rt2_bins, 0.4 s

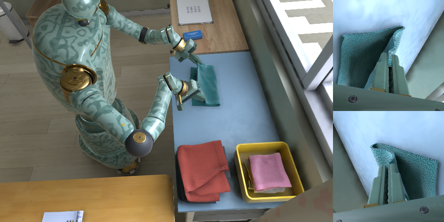R 596 -165 852, 73 9 -68, -68 -1 -73, 3. L 605 53 856, 70 -28 -65, 68 1 73, 3. Base. Camera 464 -781 1695, -3 55 -83, 100 -3 -6

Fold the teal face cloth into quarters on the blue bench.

0 118 128 117 128 123 128 251 119 128 117 128 123 128 253 128 128 128
